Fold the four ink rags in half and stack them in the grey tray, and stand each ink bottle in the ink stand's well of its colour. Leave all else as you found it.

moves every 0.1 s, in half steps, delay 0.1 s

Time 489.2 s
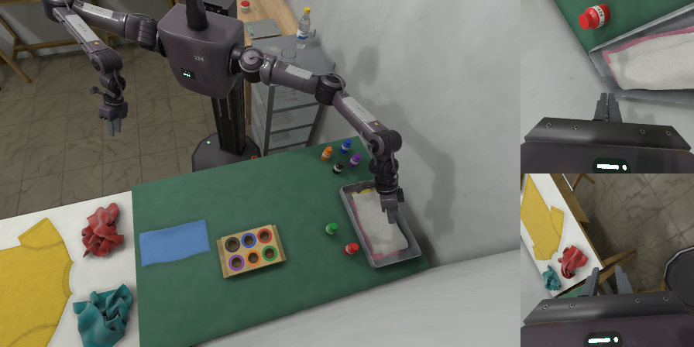C563 R357721410473587458523548585028e327639492 L620712310534574442534548581002e568666418

B500500456
B500500467
B500500485
hold
hold
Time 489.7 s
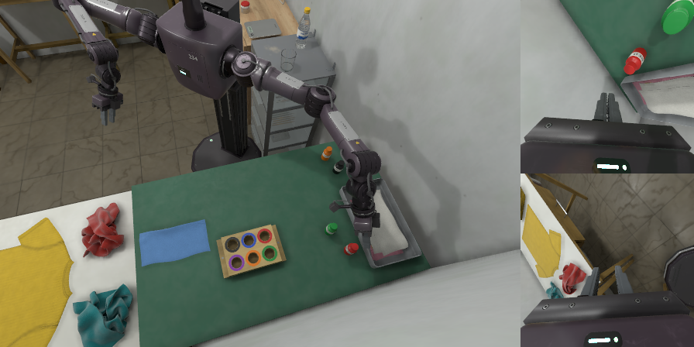C563 R348722421469587461532548581028e328639504 L597711292527574439544547576002e560667407

hold
hold
hold
L478498502503502499506
R501498503 L458500498506506501509
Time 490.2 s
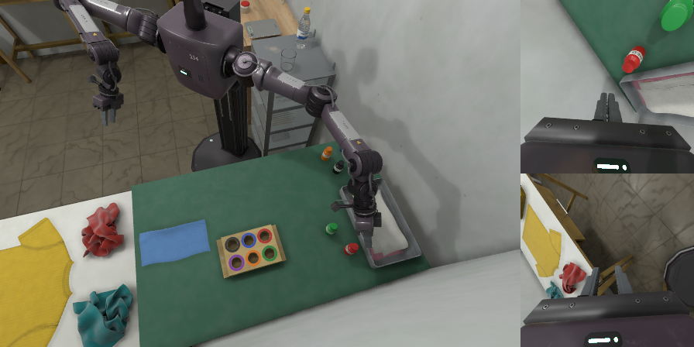C563 R348722421469587461532548582028e328639504 L598711292527574439543547577002e560667407

L433500494508510502500
L413500493511512501514
L404500493513514500500
L404500493515514501505
L407500492514512503500
